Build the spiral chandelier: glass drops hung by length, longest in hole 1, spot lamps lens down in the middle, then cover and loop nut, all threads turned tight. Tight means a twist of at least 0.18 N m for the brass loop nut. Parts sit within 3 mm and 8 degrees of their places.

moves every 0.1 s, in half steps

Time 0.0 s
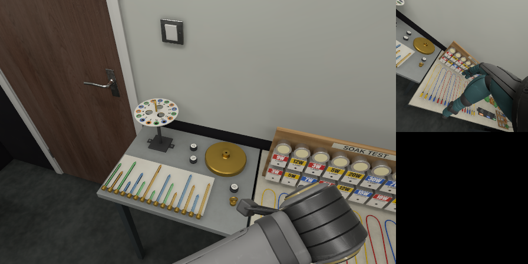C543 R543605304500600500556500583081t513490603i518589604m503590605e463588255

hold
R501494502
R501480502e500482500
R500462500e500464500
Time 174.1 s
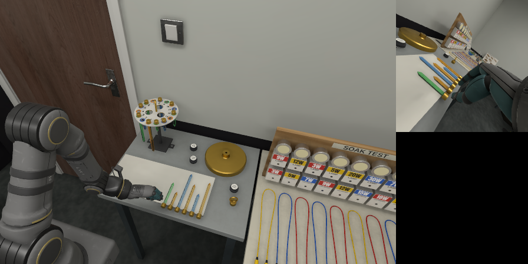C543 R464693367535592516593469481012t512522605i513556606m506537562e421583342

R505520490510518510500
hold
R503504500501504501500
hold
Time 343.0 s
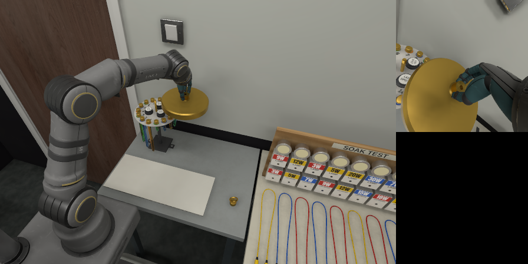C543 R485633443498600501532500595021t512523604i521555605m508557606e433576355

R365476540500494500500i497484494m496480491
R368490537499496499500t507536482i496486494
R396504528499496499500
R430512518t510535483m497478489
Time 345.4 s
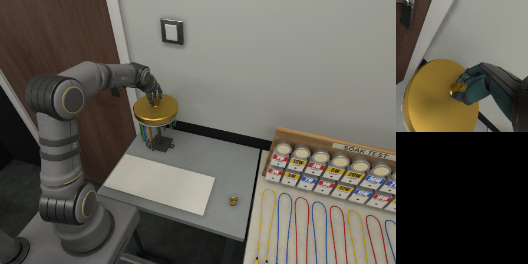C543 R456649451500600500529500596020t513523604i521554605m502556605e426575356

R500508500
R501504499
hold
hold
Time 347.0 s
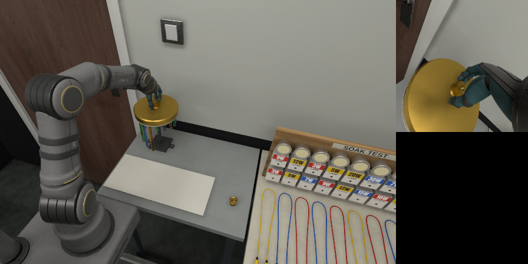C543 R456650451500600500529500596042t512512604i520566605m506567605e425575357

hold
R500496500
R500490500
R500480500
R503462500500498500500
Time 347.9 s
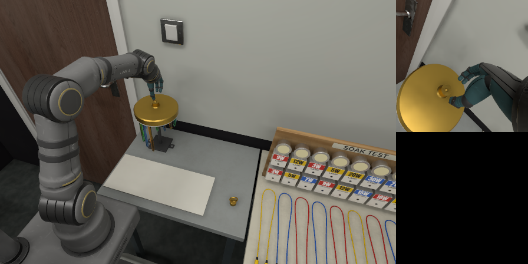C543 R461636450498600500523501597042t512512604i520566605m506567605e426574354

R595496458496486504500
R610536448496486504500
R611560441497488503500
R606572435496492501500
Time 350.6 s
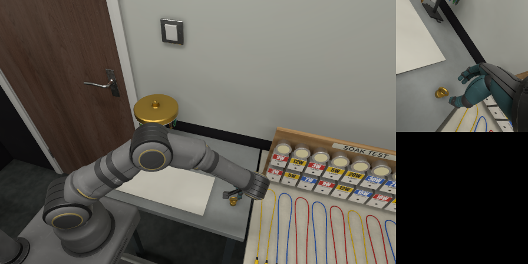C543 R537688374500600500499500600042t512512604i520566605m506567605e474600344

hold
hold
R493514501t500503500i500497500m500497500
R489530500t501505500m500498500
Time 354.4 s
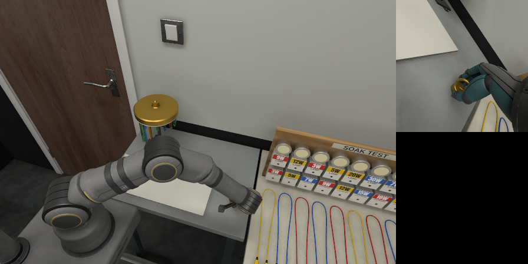C543 R535707373500600500499500600016t514524604i520554605m505552605e480609343

hold
hold
hold
R500494500
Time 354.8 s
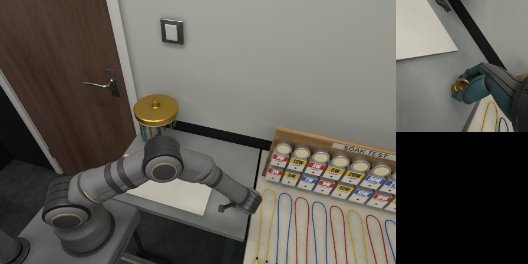C543 R535707373500600500499500600016t513524604i520554605m505552605e480609343

R500486500
R500472500
R497462503
R484452515506498497500
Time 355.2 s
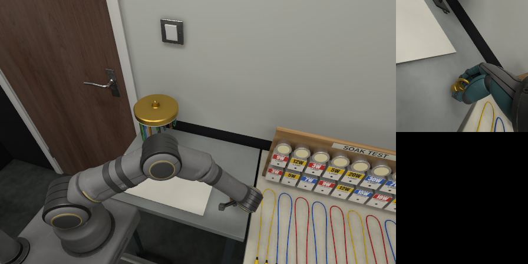C543 R535704373500600500499500600016t513524604i520554605m505552605e479606343

R466446528513496496500
R447442543514494495500
R433440551513492496500
R420436563509492498500
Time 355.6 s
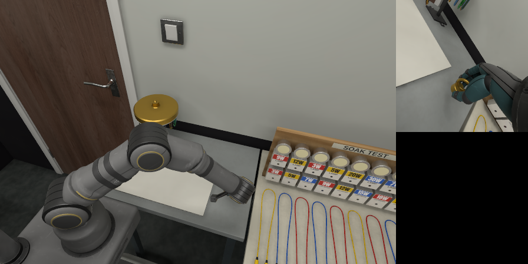C543 R527694380503600508496493600016t513524604i520554605m505552605e472596342

R408428571509490498500
R401420575507490499500
R399416577506490500500
R401416578503490500500
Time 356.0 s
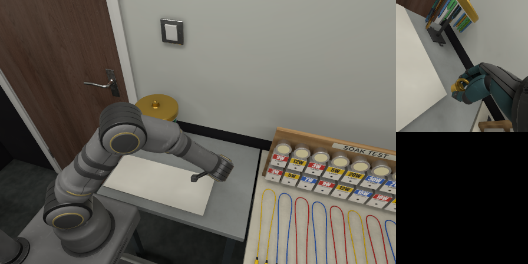C543 R510680393504599512490488599016t513524604i520554605m505552605e459584343

R404416578503490500500
R404414578503488500500
R406412578501488501500
R408412583499488501500
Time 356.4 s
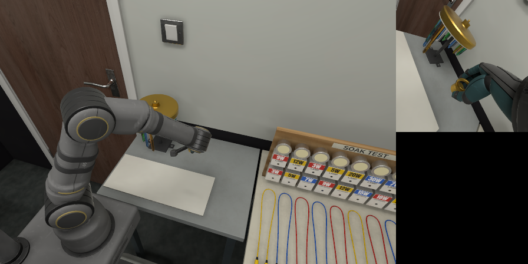C543 R493665407504599514483487598016t513524604i520554605m505552605e445575343

R410414586499488501500
R413416591497488500500
R416420594496486501500
R418424600496486501500
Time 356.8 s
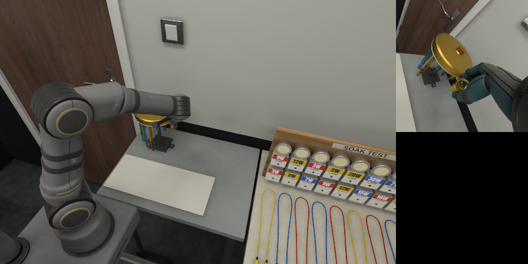C543 R479651421503599512477489597016t513524604i520554605m505552605e435573342

R418430606493486501500
R421440614491484502500
R425454616489484502500
R444474595489486502500
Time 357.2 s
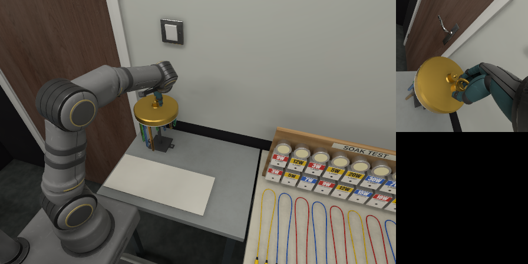C543 R462638442501600506467494594016t513524604i520554605m505552605e436575350

R463492569489490500500
R483500538492492500500
R494504517
R500502503499498501500
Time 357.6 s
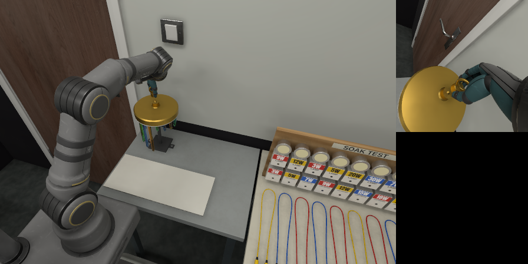C543 R457638451501600500461500592016t513524604i520554605m505552605e439578358

hold
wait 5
R503500500
hold
hold
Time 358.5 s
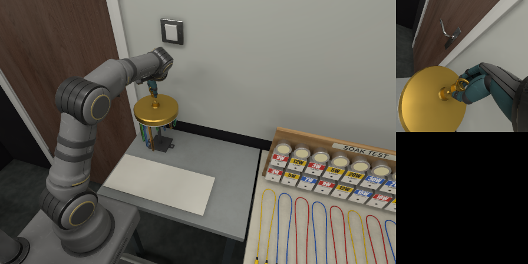C543 R457638451500600500461500592016t513524604i520554605m505552605e439579358

R503510500501500504500
R504518502501500507500
R504524502
R504520502
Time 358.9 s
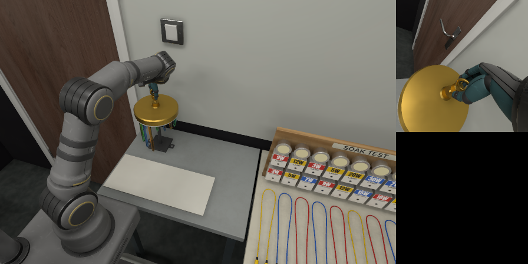C543 R458641452497600501461498592016t513524604i520554605m505552605e440579358

R500516500
R500512500
R500510500
R501508499
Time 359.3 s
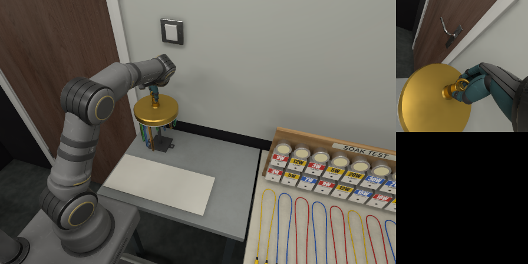C543 R458643452497600501461498592016t513524604i520554605m505552605e441580359

R501508499
R501508501
hold
R501506501
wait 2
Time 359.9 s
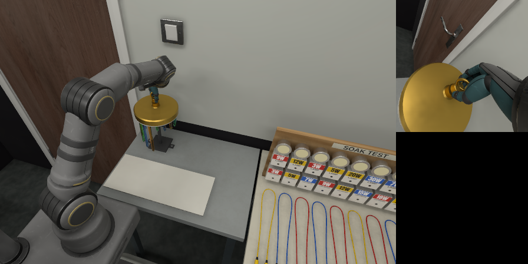C543 R458644451497600501461498592016t513524604i520554605m505551605e441580359

R503504500500518500500
R503506500500540500500
R503506500499564501500
R503506500499582501500
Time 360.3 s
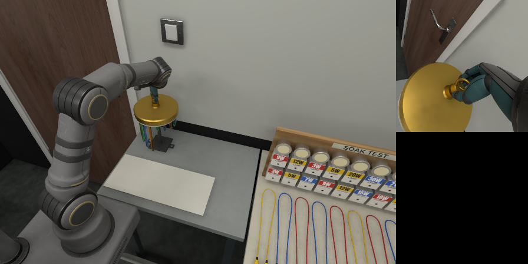C543 R458644451497600501480498598016t513524604i520554605m505551605e437578357

R501506499499590501500
R501506499500588500500
R503504500501570499500
R501504501501550499500
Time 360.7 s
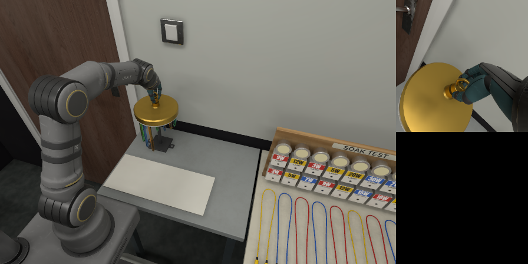C543 R458644451498600503531498595015t512524604i520553605m505551604e428575354

R501504501500528500500
hold
R504504502500504500500
hold
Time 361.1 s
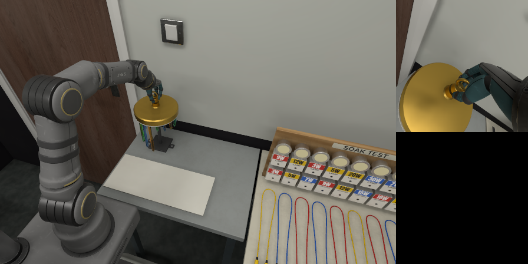C543 R458644451498600503542498591015t512524604i520553605m505551604e426574354

hold
Rt503515496i499492498m500493498
Rt501505499i500497499m500498499
Rt500499500i500501500m500501500
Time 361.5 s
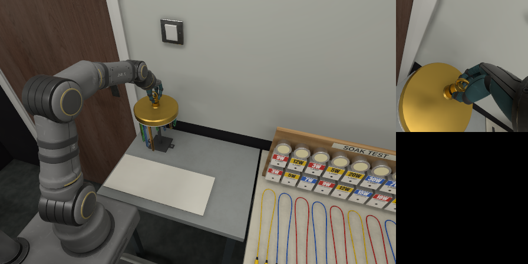C543 R458644451498600504542498591017t512523604i520553605m505551605e426574354

Ri500502500m500502500
Rt500499500i499502500m500502500
Rt500498500i500502500m500503500
Rt500495500i500506500m500507500
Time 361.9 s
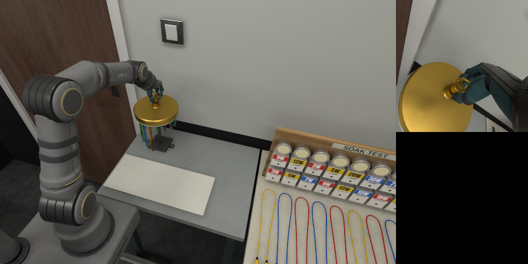C543 R458645451498600503542498591022t512521604i520556605m505554605e426575354

Rt500491500i500509500m500510501
Rt501494500
Rm500505500
hold
hold
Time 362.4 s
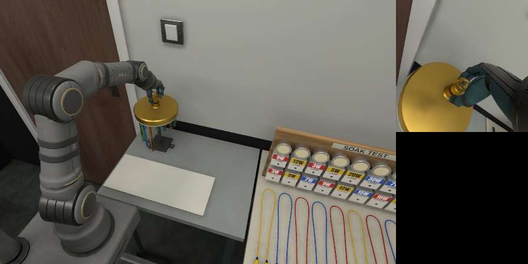C543 R458645451498600503542498591038t513514604i520565605m505564605e426575354

hold
R500498500
R500496500
R500486500
R500476500
R500460500496500501500
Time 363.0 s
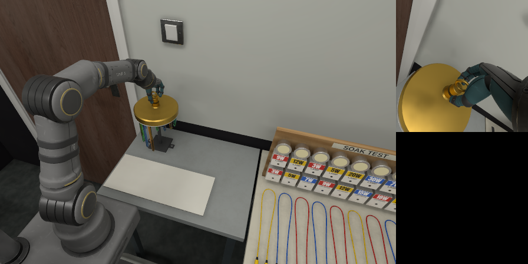C543 R458643451498600503542498591038t513514604i520565605m505564605e426574353

R501450499491500502500
R501442486484500504500
R500444470479500506500
R497462459480500505500
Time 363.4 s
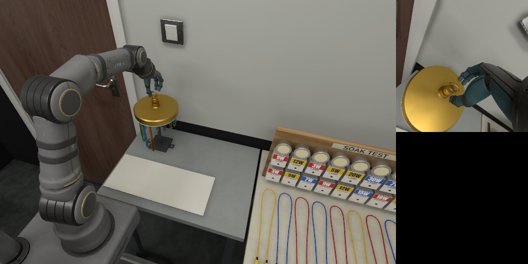C543 R457634449496600495542506590038t513514604i520565605m505564605e426574352

R497484456484500504500
R500498465491500502500
R500502476494500503500
hold
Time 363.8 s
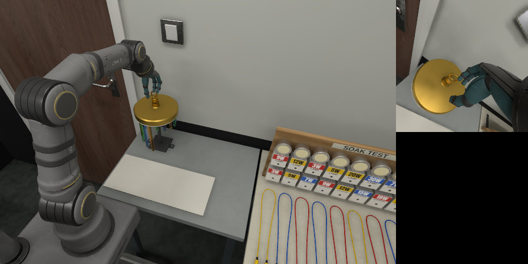C543 R457631442494599488542513590038t513514604i520565605m505564605e426573349

hold
hold
hold
Rt504502501i500503500m500501501
Rt524513499i501516499m500510502
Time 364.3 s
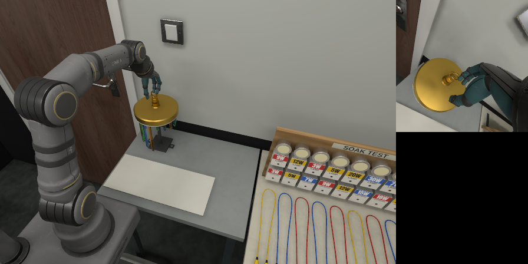C543 R457632441494599488542514590038t515515605i520567605m505565606e426573349

Rt541532489i502533493m500528502
Rt540548474i502548479m499552489
Rt518556463i502538478m499551479
Rt494546467i500518487
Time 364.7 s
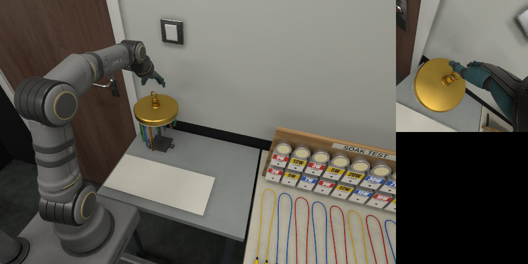C543 R457632441494599488542514590036t562568575i522615587m504620594e426573349

Rt487527480i500507493
Rt491510493i500502499m499503498
Rt497498504i501496504m499483513
Rt493491511i502486512m500434515
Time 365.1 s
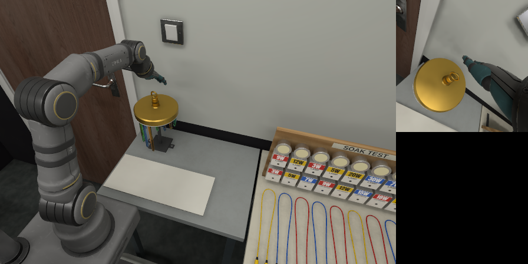C543 R457632441494599488542514590023t550585565i523618585m504623591e426573349

Rt486485514i502483513m501411483
Rt480484511i501481512m501431453
Rt484491504m501471453
Rt492495502i500492504
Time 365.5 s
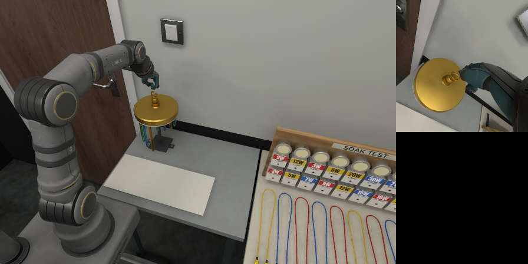C543 R457632441494599488542514590000t529568579i524595601m505533558e426573349

Rt497498501i500496502
Rt500497501m500500497
R503506500t500498500
R501516499
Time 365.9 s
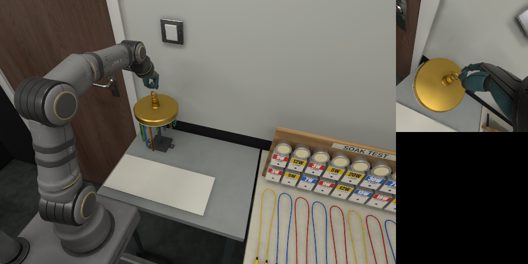C543 R457632441494599488542514590000t528566579i524592602m505533554e426573349

R501526499
R500532500
R504530499
R509522492500498500500
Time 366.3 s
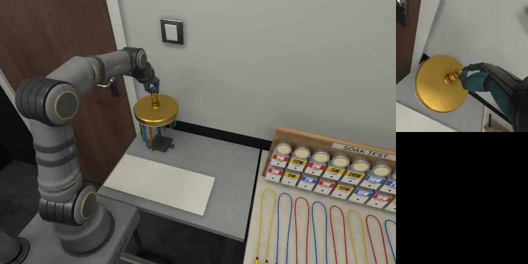C543 R457638441494599488542514590000t528566579i524592602m505533554e426573350

R512512483
R508504473500496500500
R501500469500496500500
R491498470500494500500
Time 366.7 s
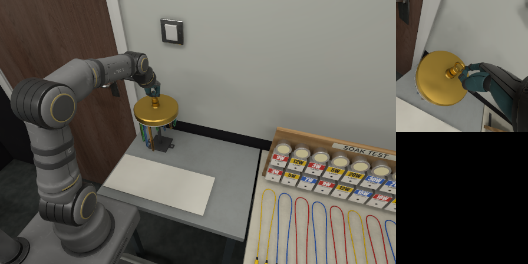C543 R458638437494599488540514590000t528566579i524594602m505533554e426572347

R481500477i500499500
R472500488500494500500
R470500500500494500500i500497501
R473500514i501496501
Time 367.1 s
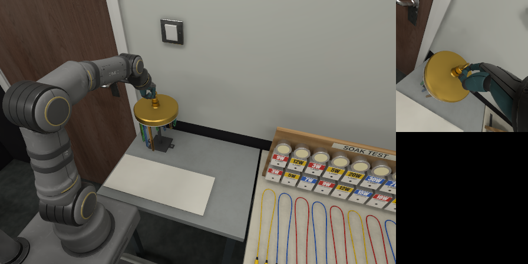C543 R454638435495599488537513592000t528566579i522593602m505533554e425571343

R481500526500494500500i502496501
R490500534499494501500
R504502534499494501500i503500500
R519502532500494500500i502501500
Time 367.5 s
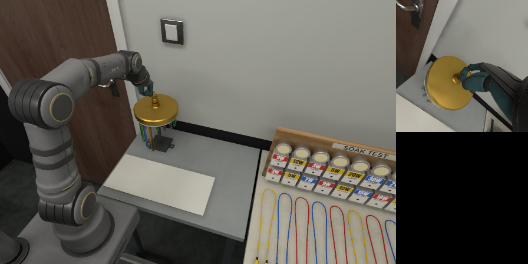C543 R452638439495599487534514593000t528566579i525587603m505533554e425572347

R532502522500494500500i501503499
R538500511500496500500i500504499
R538500497500496500500i500505499
R535500484500496500500i499505498
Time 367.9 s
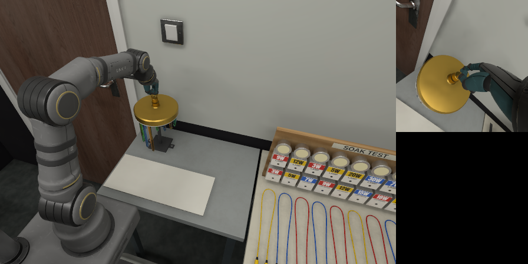C543 R457639441496599487531514594000t528566579i527592602m505533554e427573350

R525500474500496500500i499504498
R515500467500496500500i498502499
R500500467500496500500i497501500
R487500471500496500500i497500500
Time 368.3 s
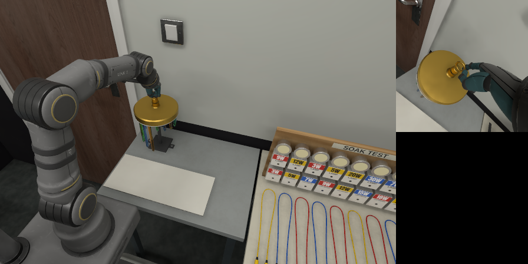C543 R459639436496599487528513595000t528566579i526599599m505533554e427572346

R478500482i497498501
R472500493500496500500i498496502
R471500507500494500500i500495503
R474500519i501495503
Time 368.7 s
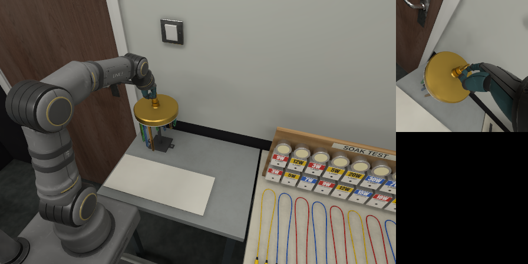C543 R455639435496599487526513596000t528566579i520595601m505533554e426571344

R482502530499494501500i503494503
R496502537499494501500i504496502
R511502536499492501500i504498501
R526500528500494500500i503500500
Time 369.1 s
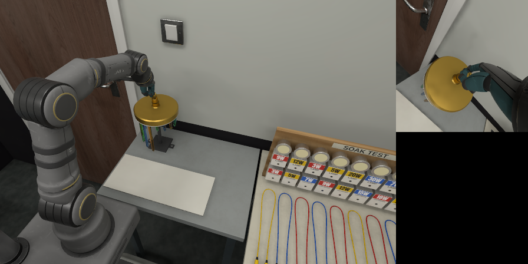C543 R454639440496599486523514596000t528566579i524586605m505533554e426572348

R535500517500494500500
R539500504500496500500i500504498
R539500492500496500500i500505498
R535500479500498500500i498504498
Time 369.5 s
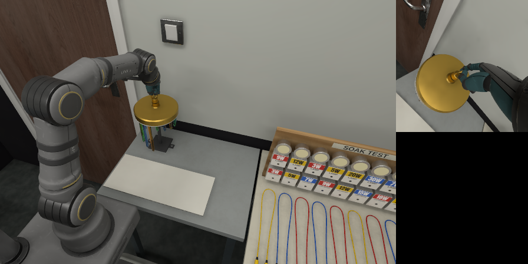C543 R459639441497599486519514597000t528566579i528591602m505533554e428573351

R521500470500498500500i497503499
R507500466500496500500i496501499
R493500469i497499500
R481500477500496500500i497498501
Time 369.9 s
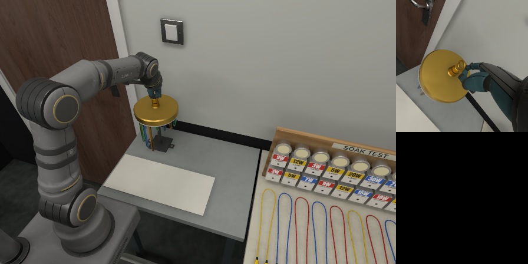C543 R460639435497599487517514598000t528566579i524596600m505533554e428572347

R474500489500496500500i498496502
R470500503500494500500i500495502
R473502515500494500500i500495502
R478502526499492501500
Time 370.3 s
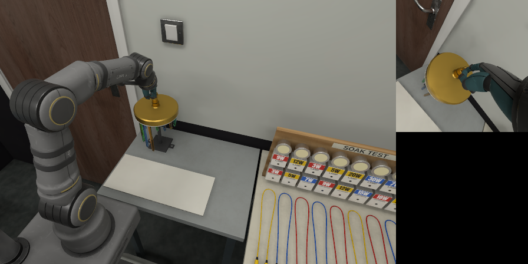C543 R456639435498599487515513598000t528566579i520590602m505533554e427572345

R490502534i502500501
R504502537499494499500i503502500
R519502532500494500500i503503499
R530500524500494500500i504505498
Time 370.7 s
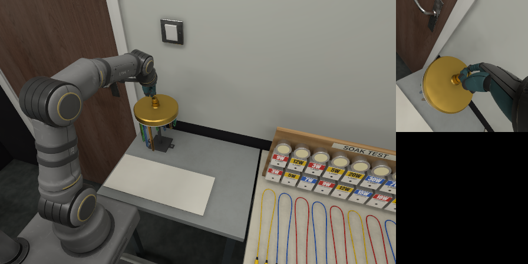C543 R456639441499599486510514598000t528566579i524587604m505533554e428573350

R539500510500496500500i502506498
R541500497500496500500i500504498
R535500484i500503498
R525500474500496500500i499501499
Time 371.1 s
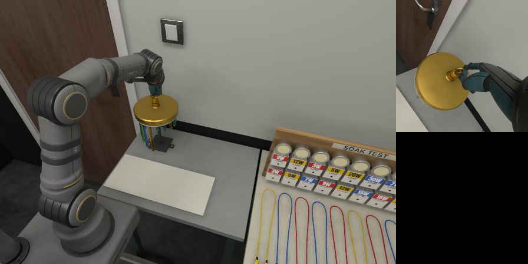C543 R462639440499599486507514599000t528566579i528595600m505533554e430574352

R513500469500496500500i498500500
R500500467500496500500i498500500
R487500474500496500500i497499501
R477500481500496500500i498497502
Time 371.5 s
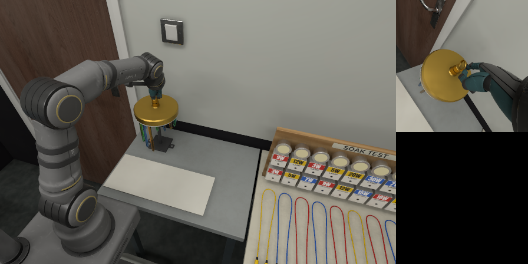C543 R462639435499599486505514599000t528566579i524599598m505533554e429573348

R470500495500494500500i499495503
R470500509500494500500i501494503
R474500522499494501500i501494503
R485500533499494501500i502495502
